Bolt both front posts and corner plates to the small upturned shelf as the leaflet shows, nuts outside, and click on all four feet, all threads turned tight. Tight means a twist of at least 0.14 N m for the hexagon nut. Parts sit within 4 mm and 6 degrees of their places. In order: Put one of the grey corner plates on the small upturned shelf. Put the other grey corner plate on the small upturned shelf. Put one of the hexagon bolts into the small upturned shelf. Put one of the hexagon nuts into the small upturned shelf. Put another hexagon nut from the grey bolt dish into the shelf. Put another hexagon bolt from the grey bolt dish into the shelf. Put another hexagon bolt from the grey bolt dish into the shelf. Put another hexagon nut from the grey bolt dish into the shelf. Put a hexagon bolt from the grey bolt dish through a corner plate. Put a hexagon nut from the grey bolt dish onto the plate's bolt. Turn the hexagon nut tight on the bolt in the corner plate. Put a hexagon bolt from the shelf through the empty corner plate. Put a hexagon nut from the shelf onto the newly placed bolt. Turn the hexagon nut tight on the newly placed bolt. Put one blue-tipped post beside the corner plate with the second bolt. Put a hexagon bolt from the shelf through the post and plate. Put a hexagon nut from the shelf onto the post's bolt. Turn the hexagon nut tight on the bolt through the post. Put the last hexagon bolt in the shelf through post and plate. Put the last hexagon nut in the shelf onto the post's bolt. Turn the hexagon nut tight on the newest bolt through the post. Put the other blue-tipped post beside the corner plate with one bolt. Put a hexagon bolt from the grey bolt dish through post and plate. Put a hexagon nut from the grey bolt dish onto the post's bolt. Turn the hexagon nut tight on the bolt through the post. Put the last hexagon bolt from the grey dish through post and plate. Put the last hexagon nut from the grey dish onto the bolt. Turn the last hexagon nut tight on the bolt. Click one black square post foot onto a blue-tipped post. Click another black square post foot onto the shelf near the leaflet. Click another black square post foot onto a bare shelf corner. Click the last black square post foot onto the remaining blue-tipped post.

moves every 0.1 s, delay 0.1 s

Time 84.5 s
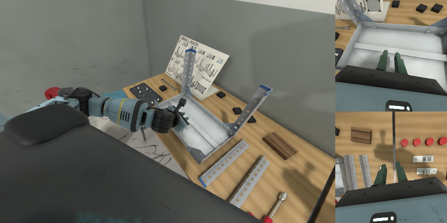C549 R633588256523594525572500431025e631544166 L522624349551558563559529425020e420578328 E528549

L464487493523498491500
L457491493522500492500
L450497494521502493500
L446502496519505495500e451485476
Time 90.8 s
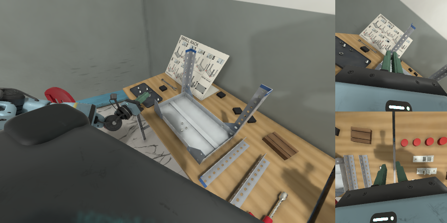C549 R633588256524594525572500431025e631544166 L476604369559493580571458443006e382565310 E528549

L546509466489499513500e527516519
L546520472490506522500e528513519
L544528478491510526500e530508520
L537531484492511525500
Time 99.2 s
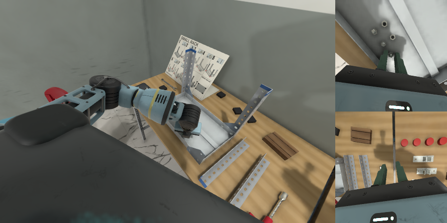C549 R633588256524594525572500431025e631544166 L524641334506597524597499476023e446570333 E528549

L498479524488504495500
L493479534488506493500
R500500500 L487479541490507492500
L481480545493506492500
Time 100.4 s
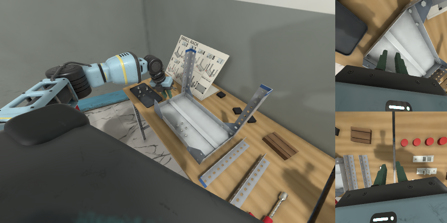C549 R633588256524594525572500431025e631544166 L499622385533594509588474460022e421561333 E528549

L464508548518500499500
L465513546519499500500
L466516544519498501500e491506496
L471518536517498502500e495506497
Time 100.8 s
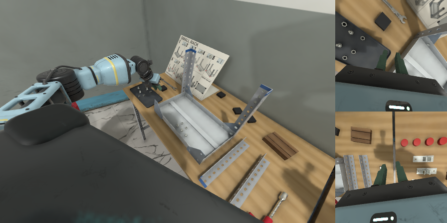C549 R633588256524594525572500431025e631544166 L484625406535588532587483453022e415563331 E528549

L476518528515498502500
L481518523514498501500
L485519519513498501500
L491512511508499501500
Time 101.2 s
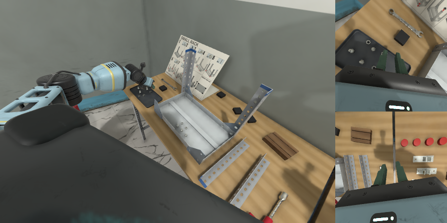C549 R633588256524594525572500431025e631544166 L473632419532579552588496453022e414567330 E528549

hold
hold
hold
L500509500500499500500
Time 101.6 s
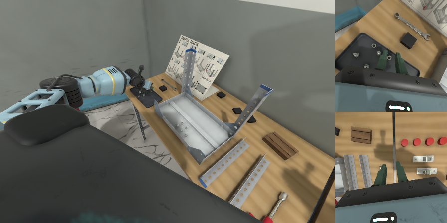C549 R633588256524594525572500431025e631544166 L470635422531575558588500453022e414569329 E528549

L500517501
L500519500
L500514500
L500508500
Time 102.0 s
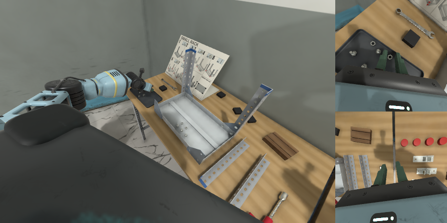C549 R633588256524594525572500431025e631544166 L470640422530575558589500454022e416571329 E528549

hold
L500500500
L500500500500500500478
hold
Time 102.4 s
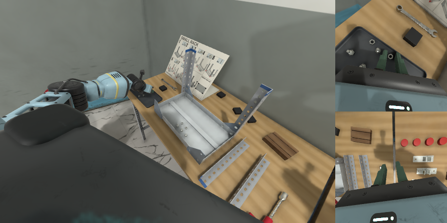C549 R633588256524594525572500431025e631544166 L470642422530575558589500454022e417572329 E528549

L500500500
hold
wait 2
L503487496
L507473491500501500500
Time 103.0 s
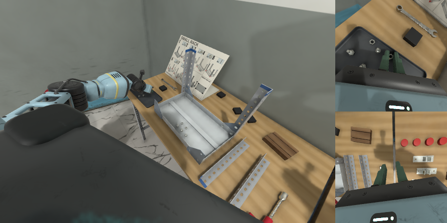C549 R633588256524594525572500431025e631544166 L470642422530575558589500454012e417572329 E528549

L515465481500504500500
L523466470499507501500
L529469462499509501500
L532473458499510500500
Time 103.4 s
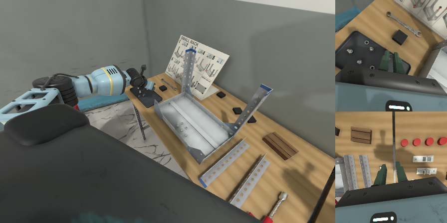C549 R633588256524594525572500431025e631544166 L477630414533576557586501450012e409566328 E528549

L533479455499510500500
L534484453499509500500e496491500
L536490452499509500500e500495501
L536494452499509500500
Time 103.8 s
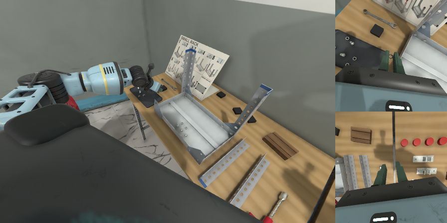C549 R633588256524594525572500431025e631544166 L490620395540576551579500438012e405563327 E528549

L536499451499509500500
L535500452500509500500
L535505452500509500500
L535509452500509499500
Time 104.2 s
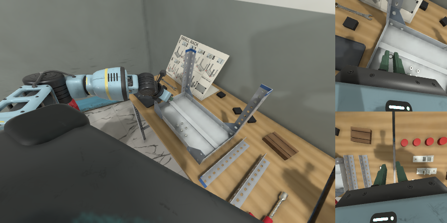C549 R633588256524594525572500431025e631544166 L506619374546577545570500428012e408564328 E528549

L534513452500510499500
L533516454500510499500
L531520457500509499500
L528523461501508499500
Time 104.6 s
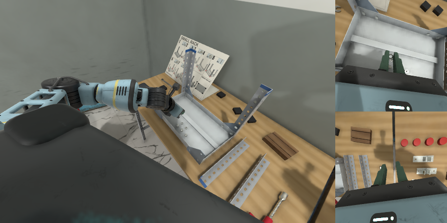C549 R633588256524594525572500431025e631544166 L520624354553576538559500419012e416570329 E528549

L522524468
L516524476500502500500
L509525486
L504524493
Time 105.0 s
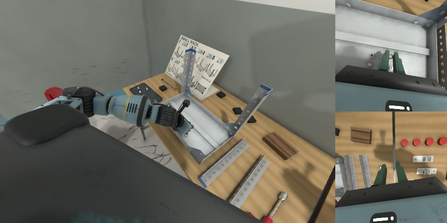C549 R633588256524594525572500431025e631544166 L530634340556575535553500415012e424579328 E528549

L502520498
L501514500
L500507500
L499502500500500500510
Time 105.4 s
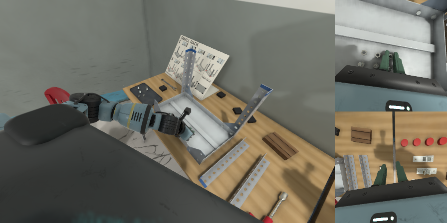C549 R633588256524594525572500431025e631544166 L532643338556575534552500415012e426584326 E528549

L499500500500500500508
hold
hold
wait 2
L500487500
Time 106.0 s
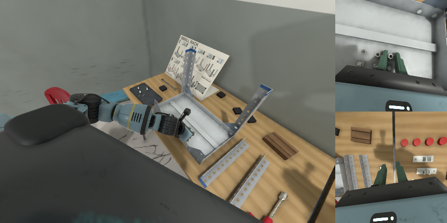C549 R633588256524594525572500431025e631544166 L531643338556575534552500415020e426584326 E528549

L500473500
L500460500
L500454500
L500451500
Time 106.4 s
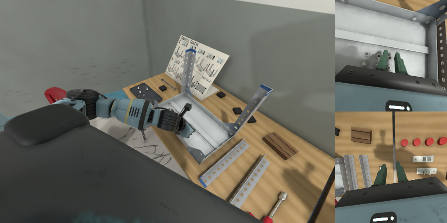C549 R633588256524594525572500431025e631544166 L531633338556575534552500415020e425579328 E528549

L500456500
L500473500
hold
hold
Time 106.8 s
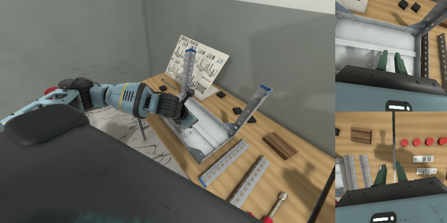C549 R633588256524594525572500431025e631544166 L531616338556575534552500415020e424571331 E528549

hold
hold
B500502499
B500504497
B499508496
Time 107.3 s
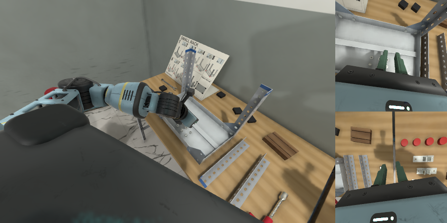C549 R633588256523594525572500431025e631544166 L531616338556575534552500415020e424571331 E528549

B499511494
B499514492
B499516490
B498519489
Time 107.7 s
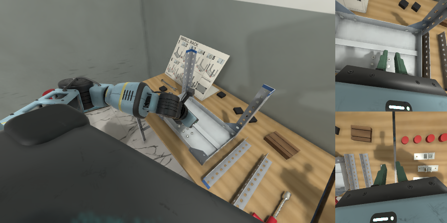C549 R633588256523594525572500431025e632544166 L531616338556575534552500415020e425571331 E528549

B498522487
B498525485
B498527484
B498529483
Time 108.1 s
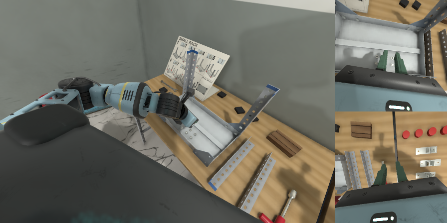C549 R633588256523594525572500431025e632544166 L531616338556575534552500415020e425571331 E528549

B497531481
B497533480
B497534479
B498536479
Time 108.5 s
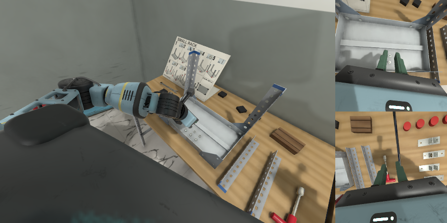C549 R633588256523594525572500431025e633544166 L531616338556575534552500415020e425571330 E528549

B497537478
B497538477
B497539476
B497540476
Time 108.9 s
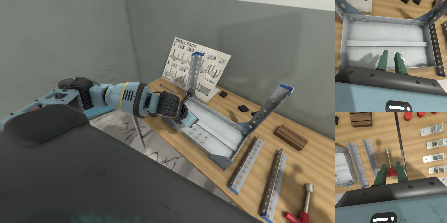C549 R633588256523594525572500431025e633544166 L531616338556575534552500415020e425571330 E528549

B497540476
B497540477
B497540477
B497540477
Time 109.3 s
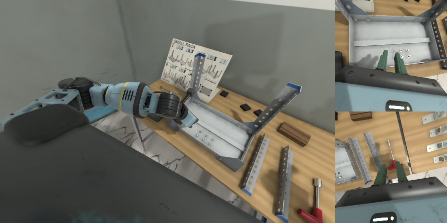C549 R633588256524594525572500431025e633544166 L531616338556575534552500415020e426571330 E528549

B497539476
B497538477
B497536478
B498535479
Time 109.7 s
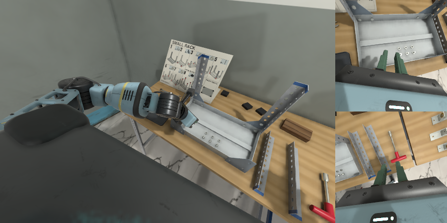C549 R633588256524594525572500431025e633544166 L531616338556575534552500415020e426571330 E528549

B498534480
B498532481
B497530482
B497528484
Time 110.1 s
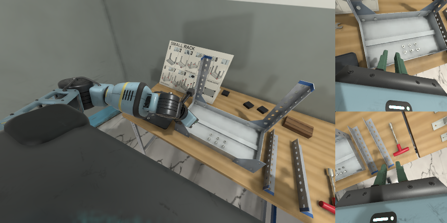C549 R633588256524594525572500431025e633544166 L531616338556575534552500415020e425571330 E528549

B498525485
B498523486
B498520488
B499517490
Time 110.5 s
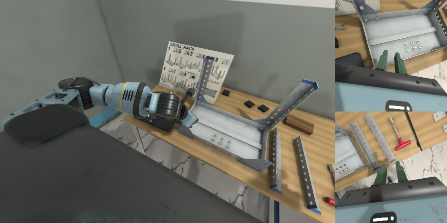C549 R633588256524594525572500431025e632544166 L531616338556575534552500415020e425571331 E528549

B499515491
B499512493
B499509495
B499505497
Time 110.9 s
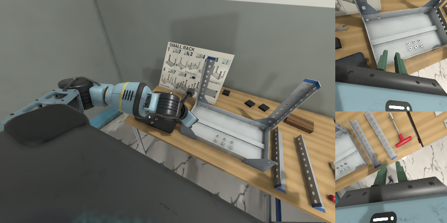C549 R633588256524594525572500431025e631544166 L531616338556575534552500415020e425571331 E528549

hold
hold
hold
hold
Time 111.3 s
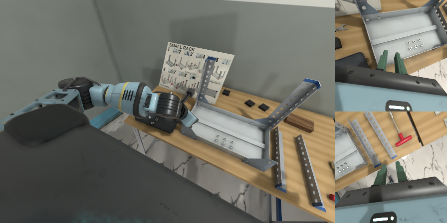C549 R633588256524594525572500431025e631544166 L531616338556575534552500415020e424571332 E528549

hold
hold
hold
R485493512508507509496 L481490509498488502500
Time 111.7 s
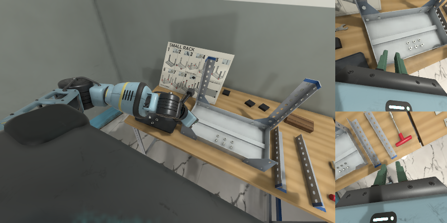C549 R633588256524594525572500431025e631544166 L531616338556575534552500415020e425571331 E528549

R469487525515514519500 L462482519496476504500
R458491533516515522500 L450486524496474503500
R454501537514514521500 L447497525498477502500
R452509538512512519500 L446505526499479502500
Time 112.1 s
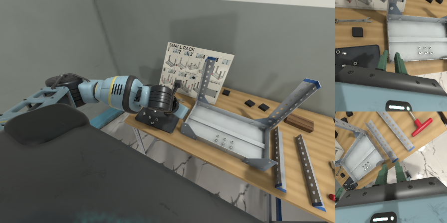C549 R620585267506592540555530422021e631544169 L515611346541579546576499435020e418568331 E528549

R453512537510510517500 L448508526499481502500
R454514536509509517500e505504531 L448513525500482501500
R454516536508509517500e505505532 L449516524501482500500
R454517535507508517500 L450520523501482500500
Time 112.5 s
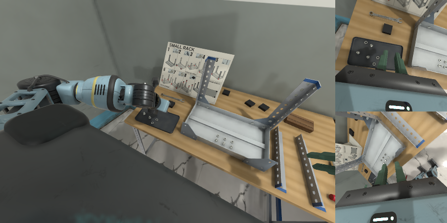C549 R599590283489584553532553421021e634546180 L492615357525580555591500458020e403566325 E528549

R455518535506508517500 L451523522501481501500
R456517535505508517500 L456525521502481500500
R455518535505507517500 L462527518503481500500
R455518535505507519500 L469527514504482500500
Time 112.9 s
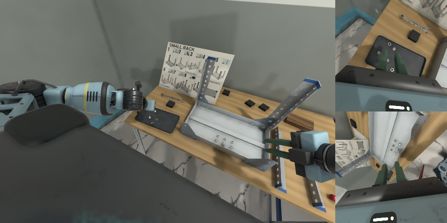C549 R580597298475575561507564424021e635551196 L472625366509578562599500485020e394566319 E528549

R455517534505507520500 L478525509504485499500
R458514533504507521500e488529532 L489515505502491499500
R463512529503506521500e487528526
R478506518502504513500
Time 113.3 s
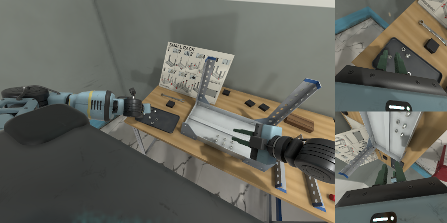C549 R561604312461562568480567428021e631563212 L465633370498576565600499503020e393570318 E528549

R493503506
R500500500501500500500
hold
L500501500
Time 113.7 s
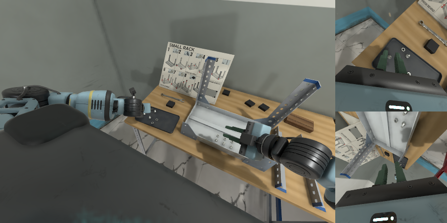C549 R557605315457557570473566430021e629568216 L465633370498576565600500503020e394570318 E528549

hold
hold
R501500500
R502500500
hold
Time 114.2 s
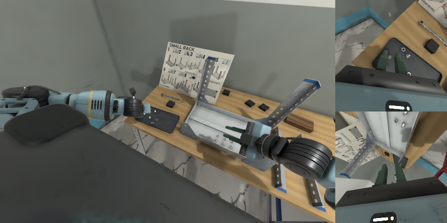C549 R557605315457557570473566430021e629568216 L465633370498576565600500503020e394570318 E528549

hold
hold
L501508503500499500500
L501516505500498501500
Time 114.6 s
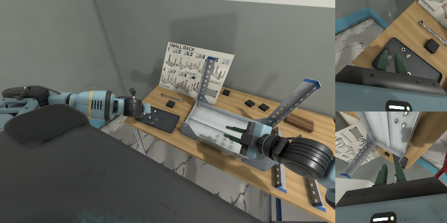C549 R557605315457557570473566430021e629568216 L465634370498576565600500503020e394570318 E528549

L501518503
L500514501500499500500
L500508500
hold
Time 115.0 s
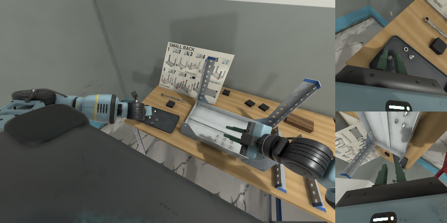C549 R557605315457557570473566430021e629568216 L465640371496576565600500505020e396573318 E528549

hold
L500500500500500500480
Le500497502
hold
hold
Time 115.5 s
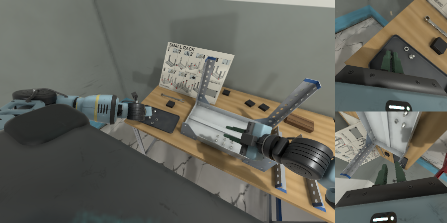C549 R557605315457557570473566430021e629568216 L465640371496576565600500505007e396573319 E528549

R500499500
hold
hold
R499507502 L503488498500500498500
R498514504499500500500 L509475495500500496500
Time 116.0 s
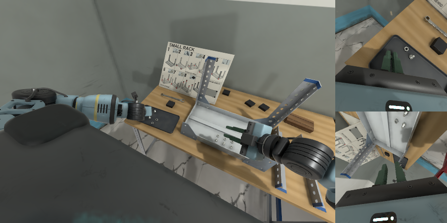C549 R557605315457557570473566430021e629568216 L465640371496576565600500505006e396572319 E528549

R496517506 L520469489500500491500
R495516507 L531470483499500487500
R497511505 L539469477499500483500
L543468473499500480500
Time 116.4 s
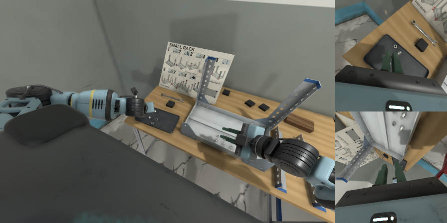C549 R556611317457558569473565429021e627572218 L473629366506576565599488505006e396570319 E528549

L545469470499499478500
L547472469498499477500e513506506
L547476467498499477500
R500500500 L548479466498499477500
